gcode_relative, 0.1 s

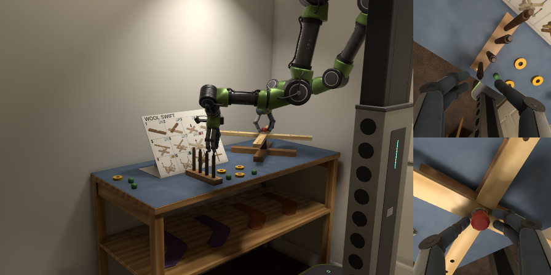R 586 -96 941, -3 -7 -100, -36 -93 7, 39, tips 0 -30 145, 12 26 146, -12 26 146. L 390 444 959, 0 0 -100, 51 -86 0, 43, tips 0 31 146, 12 -30 147, -12 -30 146. Base. Camera -816 1487 1351, 75 -62 -21, -64 -77 0

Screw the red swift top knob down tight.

T1 G91 G1 X0.1 Y0.1 Z-0.8 A-0.5 B0.0 C11.2 S40.4
T1 M100 (thumb) 0.0 1.4 0.0
T2 G91 G1 X0.0 Y0.0 Z0.0 A0.0 B0.0 C0.0 S43.5
